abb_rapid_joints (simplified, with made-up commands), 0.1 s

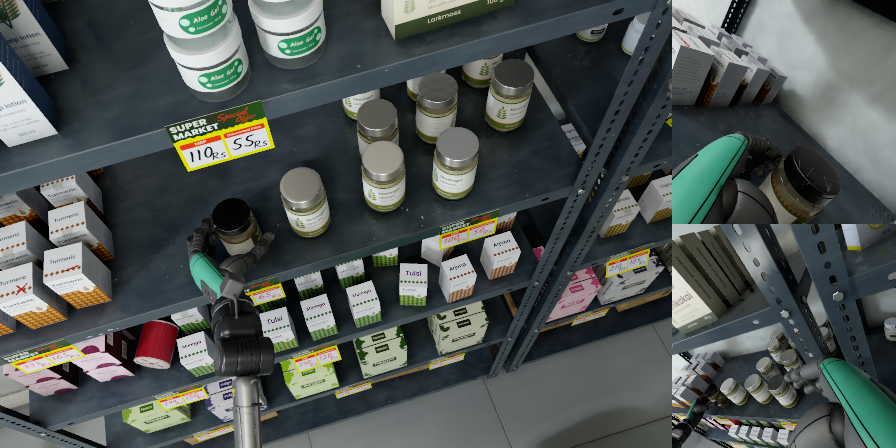R joints 63 58 -8 114 -85 84 -98, 413 -190 308, 8 89 -45, 98 -14 -11, 96, tips 15 -12 123, 21 106 124, 4 106 125, -13 107 122, -28 104 102. L joints 46 57 -38 89 38 -31 108, 679 323 54, 69 -64 -33, -68 -73 0, 80, tips 15 1 124, 21 -94 126, 4 -94 125, -13 -95 121, -27 -93 108. Torso joints 403. Camera 183 292 840, 48 -12 -87, -40 -91 -10
T_ROB_R: MoveAbsJ [63.3,58.1,-8.2,113.5,-85.0,83.9,-97.7], v10, fine, tool0;
T_ROB_R: g_MoveTo 96.0;
T_ROB_R: Set_thumb [14.9,-12.0,123.1];
T_ROB_R: Set_index [21.1,105.6,124.2];
T_ROB_R: Set_middle [3.9,106.3,125.3];
T_ROB_R: Set_ring [-12.6,106.7,121.6];
T_ROB_R: Set_little [-28.1,104.3,102.2];
T_ROB_L: MoveAbsJ [46.3,56.8,-38.0,89.0,37.6,-30.8,107.8], v10, fine, tool0;
T_ROB_L: g_MoveTo 79.9;
T_ROB_L: Set_thumb [15.4,0.9,124.5];
T_ROB_L: Set_index [21.0,-93.9,125.6];
T_ROB_L: Set_middle [4.0,-94.1,125.5];
T_ROB_L: Set_ring [-13.0,-94.7,121.5];
T_ROB_L: Set_little [-27.0,-92.6,107.9];
Set_torso [402.8];

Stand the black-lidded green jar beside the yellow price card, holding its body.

T_ROB_R: MoveAbsJ [63.4,58.1,-8.1,113.7,-85.0,84.0,-97.6], v10, fine, tool0;
T_ROB_L: MoveAbsJ [44.4,59.4,-37.1,91.1,38.3,-30.0,108.5], v150, fine, tool0;
T_ROB_L: g_MoveTo 91.8;
T_ROB_L: Set_thumb [15.4,7.4,124.5];
T_ROB_L: Set_index [21.0,-100.9,125.6];
T_ROB_L: Set_middle [4.0,-101.1,125.5];
T_ROB_L: Set_ring [-13.0,-101.6,121.5];
T_ROB_L: Set_little [-27.9,-99.6,104.9];
